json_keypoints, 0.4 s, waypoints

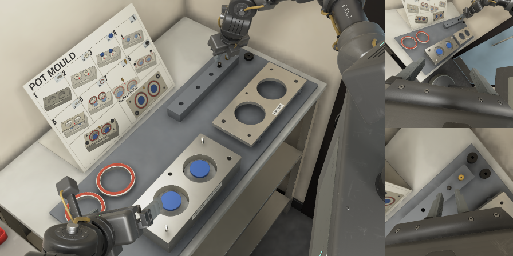R 444 -714 925, 23 -28 -93, -77 -64 0, 28. L 458 36 1234, -4 -75 -66, -92 -24 32, 110. Base. Camera 223 426 2001, 17 -61 -78, -97 -26 -1
{"right": {"points": [416.6, -680.7, 1037.3, 462.4, -698.5, 925.2, 425.1, -729.2, 925.2]}, "left": {"points": [462.5, 126.0, 1313.0, 398.6, 20.2, 1255.0, 517.6, 51.4, 1212.8]}, "base": [0.0, 0.0, 0.000]}

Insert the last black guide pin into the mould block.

{"right": {"points": [426.7, -693.2, 993.2, 472.5, -711.1, 881.1, 435.2, -741.8, 881.1]}, "left": {"points": [463.2, 125.9, 1312.7, 399.2, 20.1, 1254.7, 518.2, 51.3, 1212.6]}, "base": [0.1, 0.0, 0.000]}
